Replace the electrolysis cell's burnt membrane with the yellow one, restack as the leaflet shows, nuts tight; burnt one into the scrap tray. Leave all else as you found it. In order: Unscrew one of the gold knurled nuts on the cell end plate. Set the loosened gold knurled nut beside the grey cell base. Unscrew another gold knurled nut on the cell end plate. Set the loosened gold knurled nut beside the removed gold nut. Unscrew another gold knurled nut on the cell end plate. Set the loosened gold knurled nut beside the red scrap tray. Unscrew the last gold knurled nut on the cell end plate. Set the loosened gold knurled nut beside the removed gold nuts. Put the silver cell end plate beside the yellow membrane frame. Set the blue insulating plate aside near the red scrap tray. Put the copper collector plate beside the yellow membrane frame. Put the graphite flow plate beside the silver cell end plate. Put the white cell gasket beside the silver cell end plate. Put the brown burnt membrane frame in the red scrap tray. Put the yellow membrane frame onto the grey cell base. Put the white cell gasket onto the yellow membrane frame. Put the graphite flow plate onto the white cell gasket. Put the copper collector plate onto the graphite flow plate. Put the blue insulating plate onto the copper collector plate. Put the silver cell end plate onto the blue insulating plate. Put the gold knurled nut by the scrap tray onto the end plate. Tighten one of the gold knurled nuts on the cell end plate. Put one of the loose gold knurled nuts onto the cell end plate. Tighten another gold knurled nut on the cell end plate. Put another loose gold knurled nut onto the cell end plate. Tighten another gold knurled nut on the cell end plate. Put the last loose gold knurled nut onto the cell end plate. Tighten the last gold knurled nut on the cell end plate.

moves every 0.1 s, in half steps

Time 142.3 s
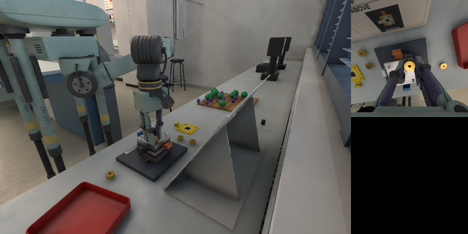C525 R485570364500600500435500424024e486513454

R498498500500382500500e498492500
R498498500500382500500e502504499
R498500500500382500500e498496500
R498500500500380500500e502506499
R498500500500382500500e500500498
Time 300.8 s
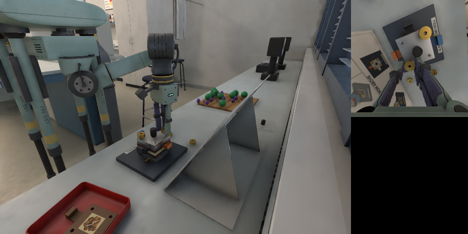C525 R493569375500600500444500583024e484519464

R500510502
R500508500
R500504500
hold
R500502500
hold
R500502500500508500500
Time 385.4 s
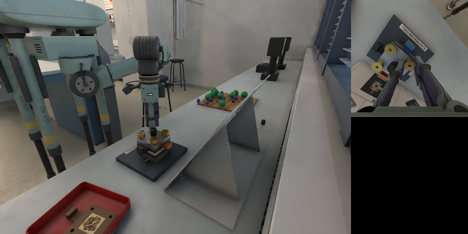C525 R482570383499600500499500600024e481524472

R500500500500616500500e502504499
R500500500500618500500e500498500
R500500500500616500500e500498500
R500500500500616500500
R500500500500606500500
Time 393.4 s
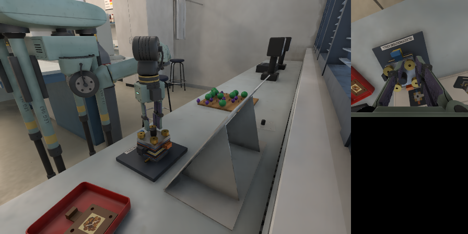C525 R481570383500600501573500568030e482525472

R500500500500384500500
R500500500500384500500
R500500500500384500500
R500498500498384500500
R504500499498384500500e488480506
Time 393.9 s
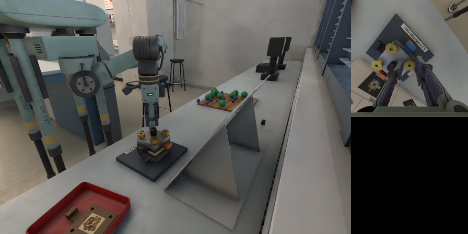C525 R482570383500600500472500596030e476512473

R502500500500382500500e500498502
R500500500500382500500e500500502
R500500500500384500500e501506502
R500500500500384500500e500502502
R500500500500384500500e501504502
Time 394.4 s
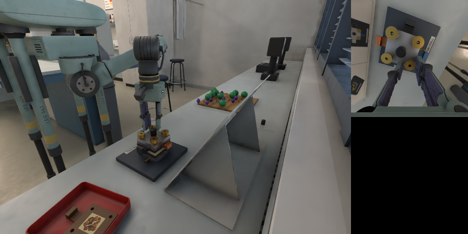C525 R482570383500600500402500518030e476512474

R500500500500384500500e500500502
R500500500500384500500e500500500
R500500502500398500488e500504500
R500500500500482500500
R500500500500568500500e519544498
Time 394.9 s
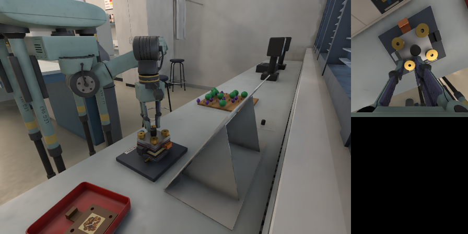C525 R482570383500600499408500460025e477514474

R500500498500608500500
R500500500500618500500
R500500500500616500500e511532496
R500500500500618500490e502508499
R500500500500616500500e500500500
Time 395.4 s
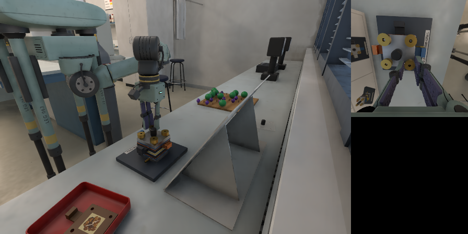C525 R482570383500600500422500563024e481524473

R500500500500616500500e500498500
R500500500500618500500e500498500
R500500500500618500500e500498500
R500500500500616500500e500498500
R500500500500618500500e500498500
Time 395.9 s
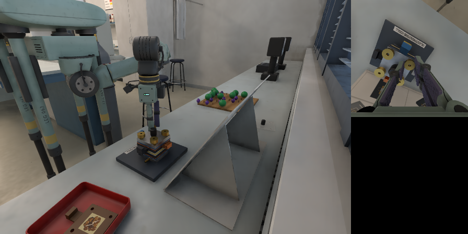C525 R482570383500600500522500598024e481523472

R500500500500616500500e500498500
R500500500500616500500e500500500
R500500500500616500500
R500500500500600500510
R500500500500526500506
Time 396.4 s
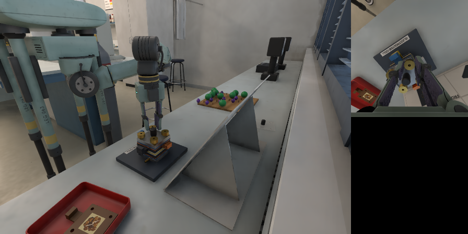C525 R482570383500600500593500538029e482527471

R498500500500446502500e491472504
R500500500500408500500
R502500500500402500500
R500500500500402500500
R500498500500402500500
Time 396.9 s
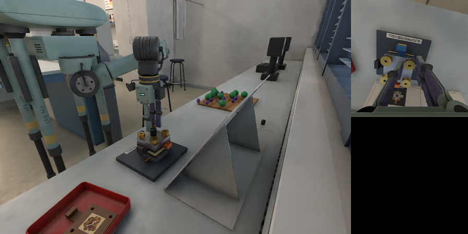C525 R482570383500600501532500595030e479518473

R500498500500400500500
R502500500498414500487
R504500499498484500500
R500500500500558500500e511524498
R498500500500594500500
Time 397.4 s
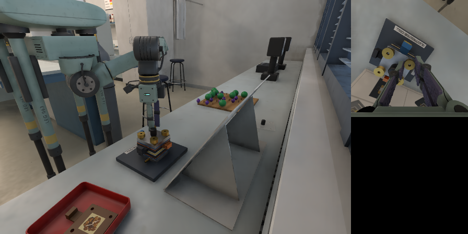C525 R482570383500600500518500598025e477514473

R498500500500602500500
R498500500500600502500
R498500500500602500490e514536495
R498500501500600500500
R500500502500594500500
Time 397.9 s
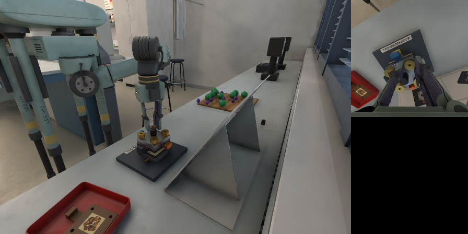C525 R482570383500600500590500544024e482525472

R500500502500556500500
R500500502500520500500
hold
hold
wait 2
R500500502502456500510
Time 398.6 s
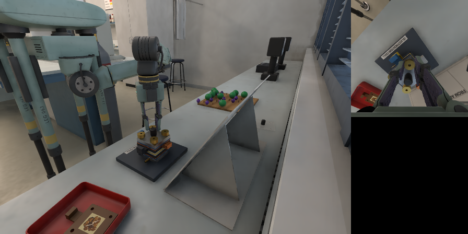C525 R482570383500600500596500528024e482528471

R500500502501412502506
R500500500500398500500
R500500500500396500500
R500498500500394500500e482452508
R500498498500396500500
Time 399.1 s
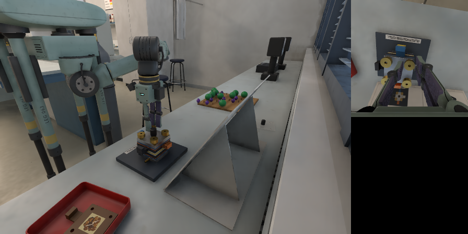C525 R481570383499600501537500593030e479518473

R500500498498398500500
R502500500498396500500e486478505
R504500499500396500500e493488503
R500500500500398500500e500502502
R502498500500396500500e500500502
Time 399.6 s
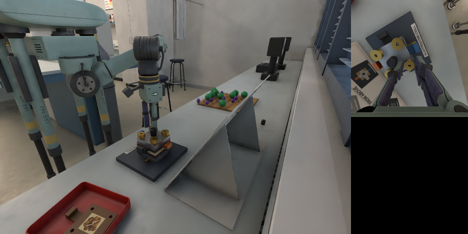C525 R481570383500600500444500583030e476512473

R502500500500396500500e500502502
R500500500500396500500e498498501
R500500500500412500487e500500502
R500500500500484500500
R500500500500562500500
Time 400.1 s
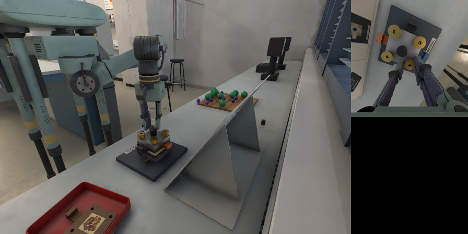C525 R482570383500600500404500527025e477513474

R500500500500596500500
R500500500500602500500
R500500500500602500500
R498500500500604500490e509524496
R498500500500602500500e502506499
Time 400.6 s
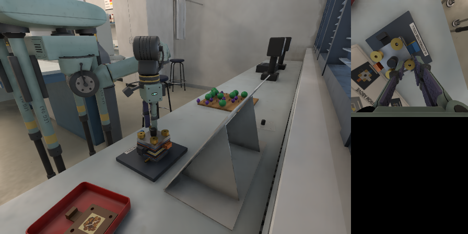C525 R482570383500600500466500594024e481523472

R498500500500604500500e502506499
R498500500500606500500e500498502
R498500500500598500500
R500500500500460500500e502506500
hold
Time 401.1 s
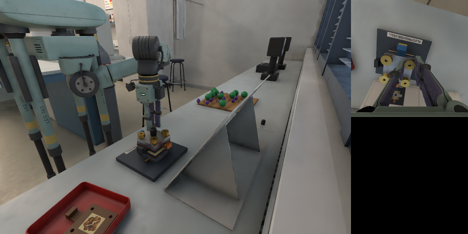C525 R481570383500600500525500597024e481525472

hold
hold
hold
R500500500500524500500e500502500
R500500500500546500500e493482503
